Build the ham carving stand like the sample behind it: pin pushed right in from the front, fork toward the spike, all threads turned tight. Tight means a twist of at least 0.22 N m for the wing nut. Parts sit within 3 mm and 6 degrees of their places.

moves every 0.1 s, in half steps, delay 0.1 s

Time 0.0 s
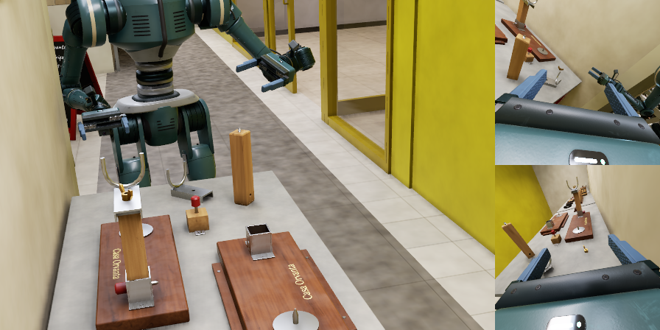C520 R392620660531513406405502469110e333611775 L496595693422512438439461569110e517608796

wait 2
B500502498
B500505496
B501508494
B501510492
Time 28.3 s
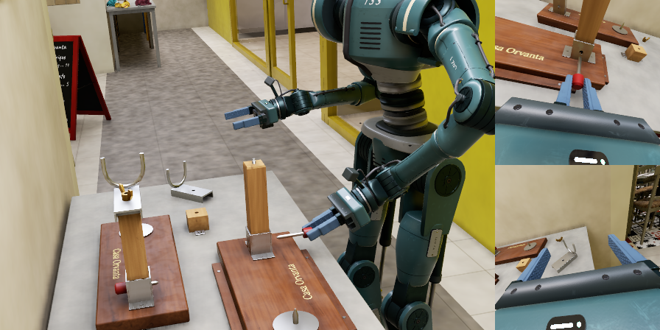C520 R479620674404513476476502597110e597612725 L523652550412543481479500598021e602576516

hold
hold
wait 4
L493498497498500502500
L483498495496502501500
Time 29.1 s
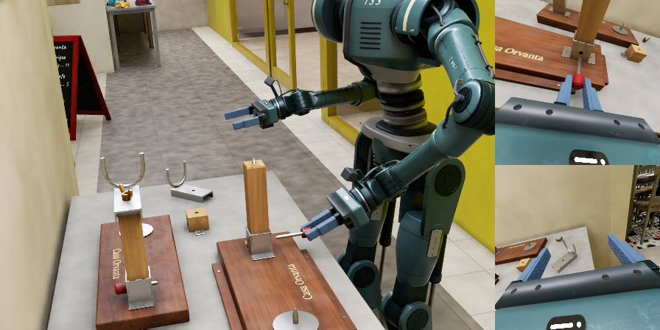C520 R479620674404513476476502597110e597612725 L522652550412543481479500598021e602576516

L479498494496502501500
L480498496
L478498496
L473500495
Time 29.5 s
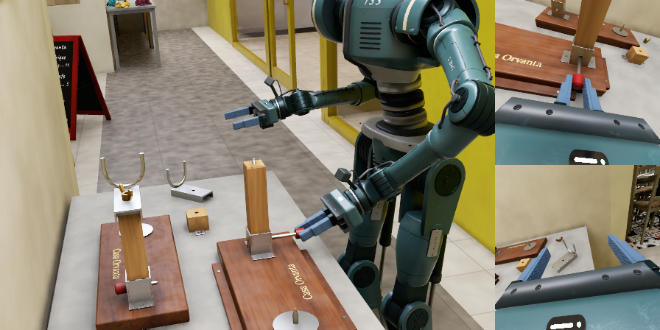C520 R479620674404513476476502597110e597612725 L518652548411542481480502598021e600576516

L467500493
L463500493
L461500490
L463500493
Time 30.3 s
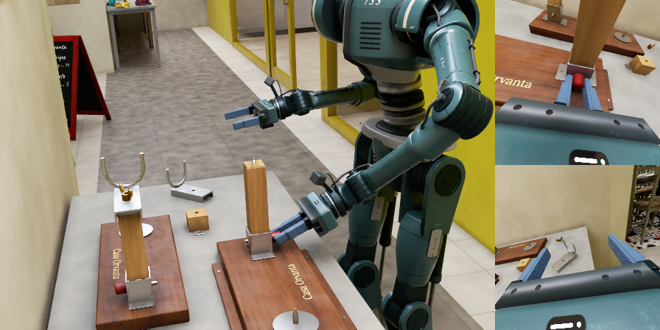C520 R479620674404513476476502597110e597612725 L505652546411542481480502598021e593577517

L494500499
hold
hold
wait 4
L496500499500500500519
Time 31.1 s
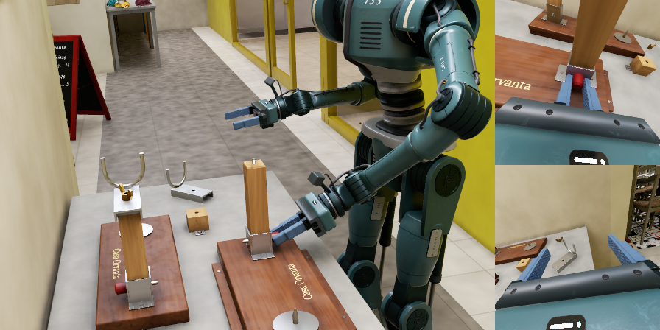C520 R479620674404513476476502597110e597612725 L505652546411542481480502598021e593577517

hold
hold
hold
hold
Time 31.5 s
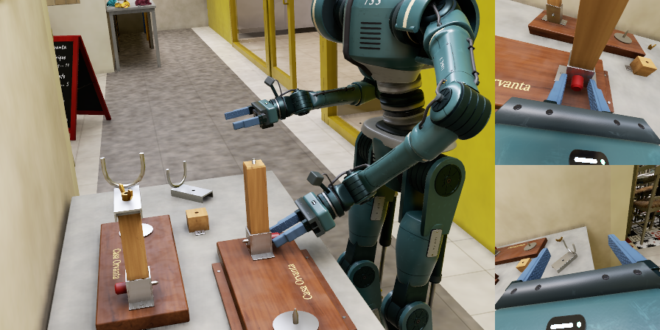C520 R479620674404513476476502597110e597612725 L504652545411542481480502598040e593577517

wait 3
L520492504
L539478508e524482490
L552456506502500490500e543456480
L551434500504498478500e552434475
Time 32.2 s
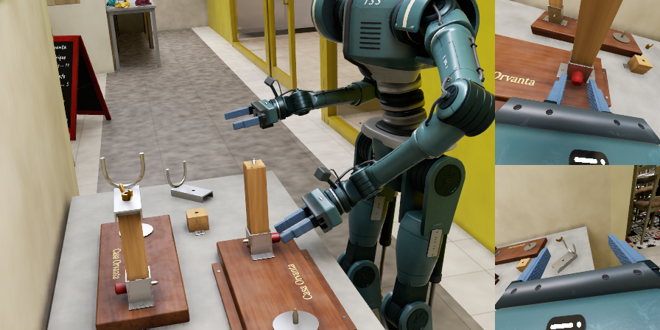C520 R479620674404513476476502597110e597611725 L511647546412544481480502598040e597573515

L538424493506498469500
L522424490509500465500
L512426490509500465500
L510430490509500465500
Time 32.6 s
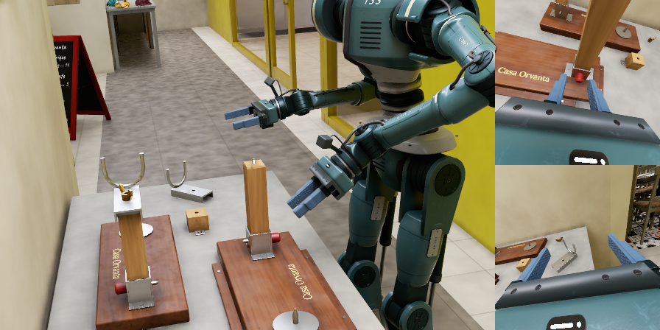C520 R479620674404513476476502597110e597611725 L517631544425564483479501598040e607558512

L506436489508500467500
L504434489508500467500
L505430487507500465500
L503424486508500461500
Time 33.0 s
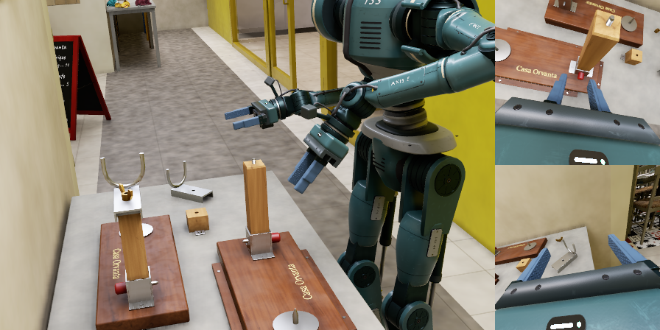C520 R479620674404513476476502597110e597611725 L518615541445582487479501598040e610549511

L501418484510500459500
L499414484510500461500e469458500
L500428488507502473500e477464502
L497448493
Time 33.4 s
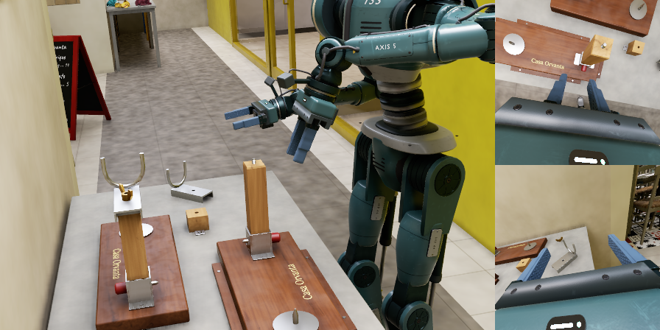C520 R479620674404513476476502597110e597611724 L517600539464593493480500598040e606541511

L499472496501500496500
L499484496
hold
hold
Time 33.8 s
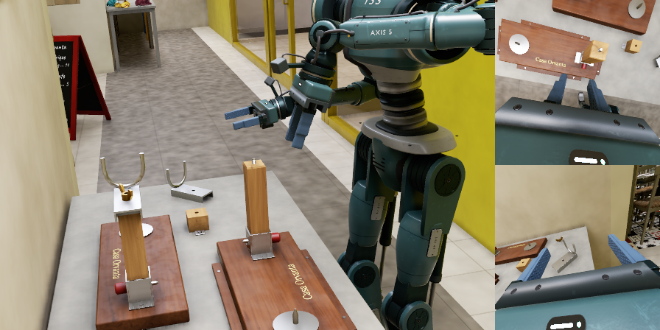C520 R479620674404513476476502597110e597611725 L517595538465593493480500598040e605540511

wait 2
B501500501
B503501511
B507502528
B512504546
B514505555
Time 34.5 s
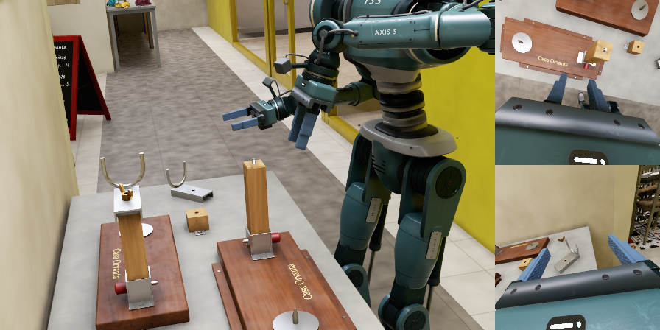C520 R476620667405513471471502596110e589611723 L521595533465593491475500597040e612540511

B514504553
B510503541
B505501521
B501501506
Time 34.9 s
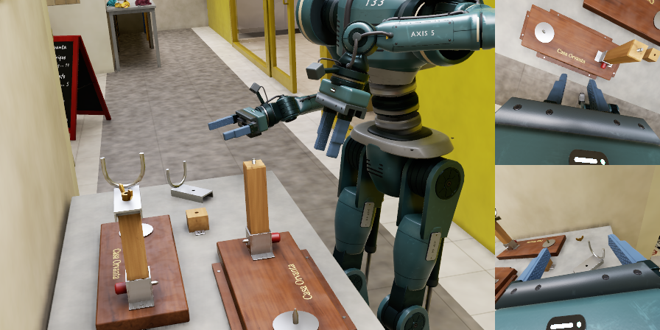C520 R470620646410513458458502591110e577611719 L534596520467593486461500592040e625540511

B500500500
B501500502
B501500505
B502501507
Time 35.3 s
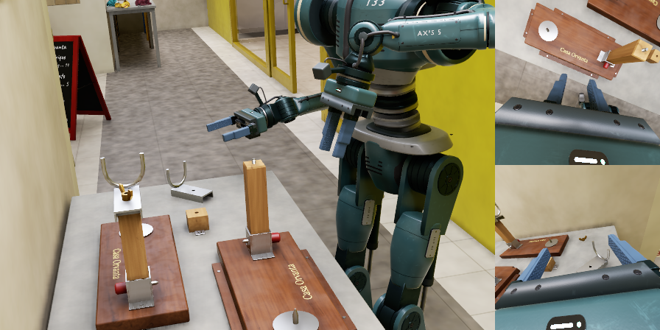C520 R470620646410513458458502591110e576611718 L534596520467593486461500592040e626540511

B502501508
B503501509
B503500511
B503501513
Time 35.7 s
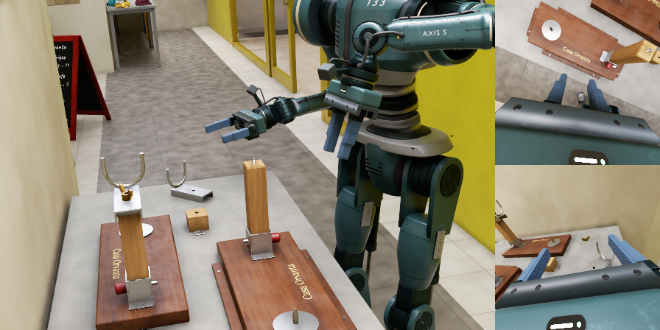C520 R469620642411513455455502589110e573611717 L536596518467593485459500591040e628540511

B503501514
B504501515
B504501515
B504501516
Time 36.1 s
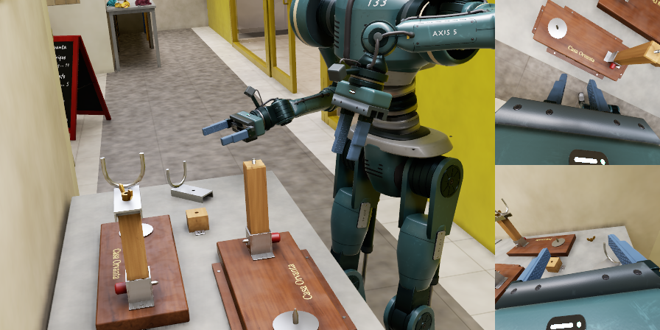C520 R468620635414513451451502587110e569611715 L541596514468593484455500589040e633540512

B504501517
B504501518
B505501518
B505501518
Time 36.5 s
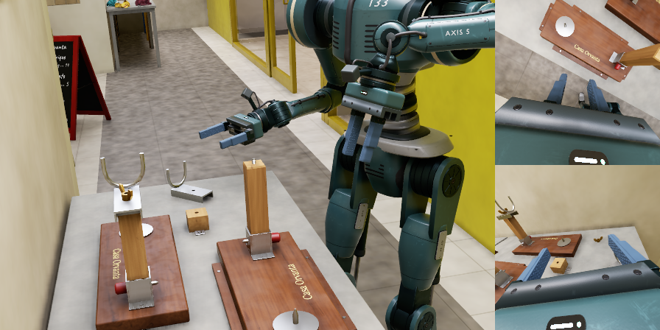C520 R468620629416513448447502585110e564611713 L546596511469593483451500587040e638540513

B505502518
B505502518
B505501518
B504501518
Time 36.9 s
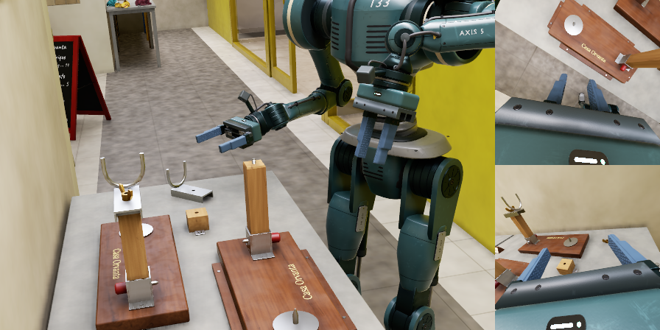C520 R467620620419513443443502582110e559611710 L551596507470593481446500584040e643540514

B504501518
B504501517
B504501516
B504502516
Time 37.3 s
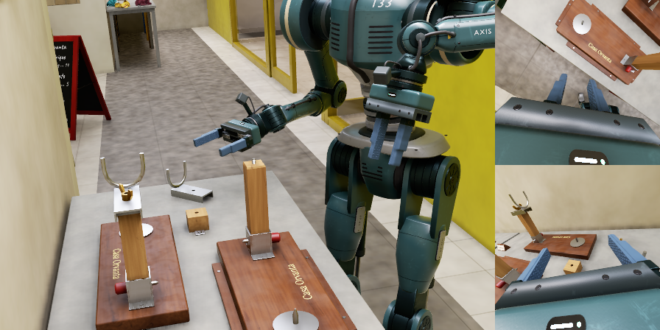C520 R467620612422513439438502579110e554611707 L557596504471593479441500581040e649540515

B504501515
B504501514
B503501512
B503501511
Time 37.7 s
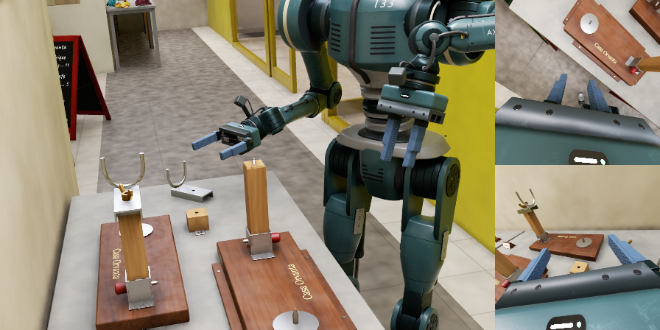C520 R467620606424513436436502576110e551611704 L562596501472593478438500579040e653540517

B503501510
B502500509
B502500507
B501500505
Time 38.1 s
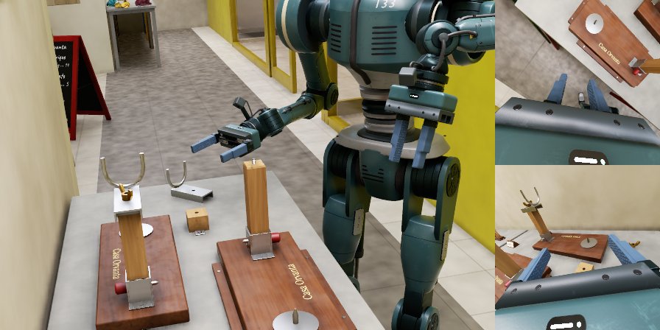C520 R468620602426513434433502574110e548611702 L565596500472593477436500577040e655540518

B501501504
hold
hold
hold
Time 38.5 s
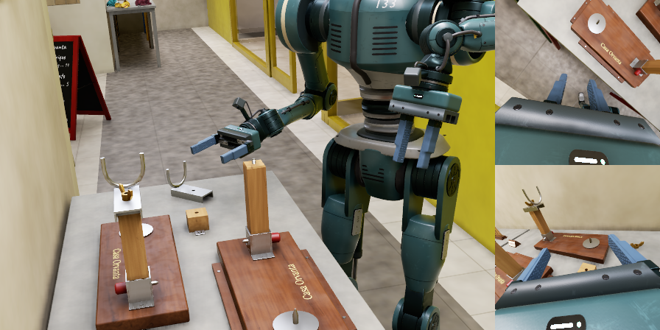C520 R468620601427513433433502574110e548611702 L566596499473593477436500576040e656540518

hold
hold
hold
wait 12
R502508492491492486468
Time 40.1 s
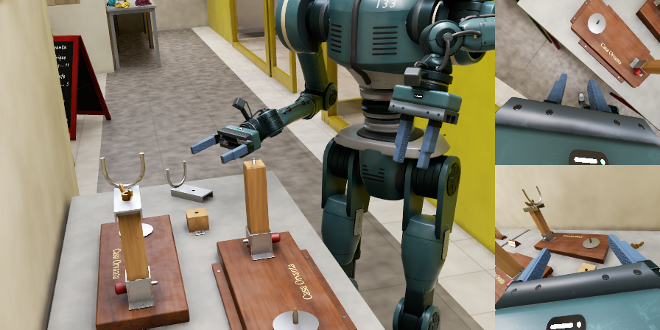C520 R468620601427513433433502574110e548611702 L566596499473593477436500577040e656540518

R505518483478482469500
R507526475463474448500
R508530471453468428500
R503522474451468415500
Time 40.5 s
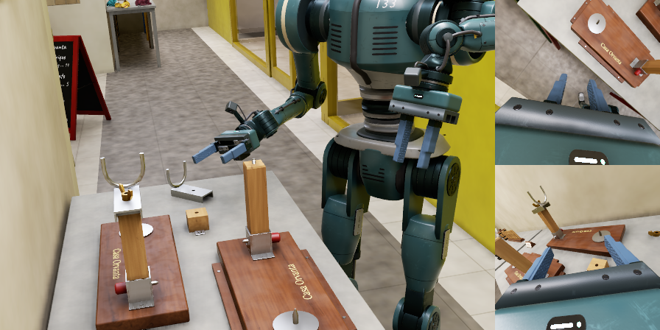C520 R469624597441517421428535560088e532608709 L566596499473593477436500577040e656540518

R496512479455472408500
R494504480462476403500
R491498482467478398500
R492498486476484395500
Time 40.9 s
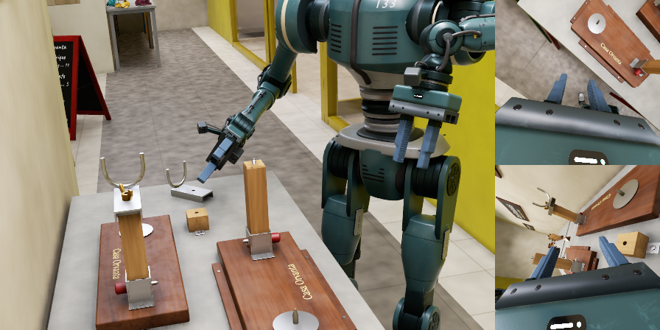C520 R469626592471519406462588529078e504597714 L566596499473593477436500577040e656540518

R494502489484486393500
R497512495497492391500
R497518504508496396500
R495524513516504405500
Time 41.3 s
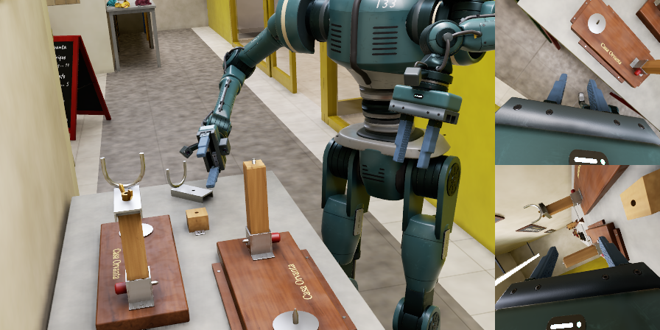C520 R468628591495523403534592520078e480579709 L566596499473593477436500576040e656540518

R490528520523512413500
R483530525529524416500
R472526529533538415500
R468522526534548419500
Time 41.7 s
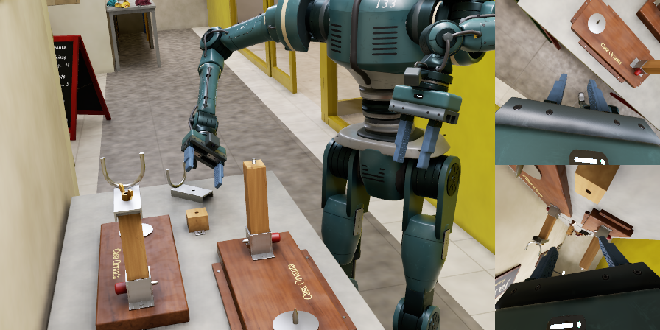C520 R465633595503539408583550524078e471565705 L566596499473593477436500577040e656540518

R471516521530550432500
R477512516526550442500
R480512517528554442500
R486514520531560437500
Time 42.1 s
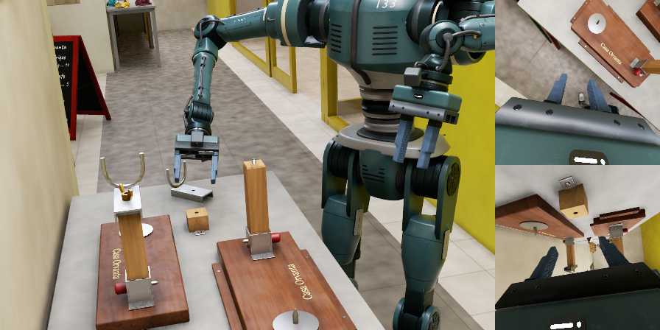C520 R458637600494560420599496490078e469560704 L566596499473593477436500577040e656540518

R499518528535566434500
R513520537540572432500
R519522547542574439500e495498493
R522522553545576446500
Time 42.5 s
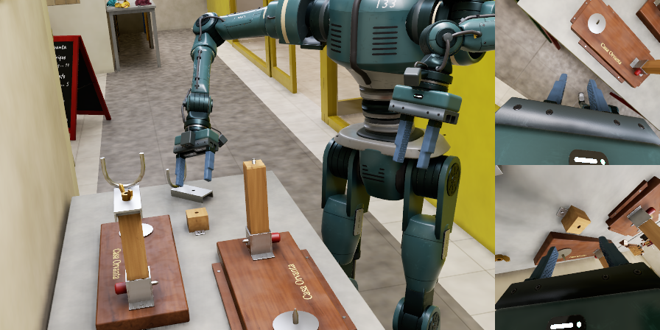C520 R459640606493580440576466445078e468559703 L566596499473593477436500577040e656540518

R516522562545580456500
R511522571545584466500
R498518575545588480500
R487512577542590494500
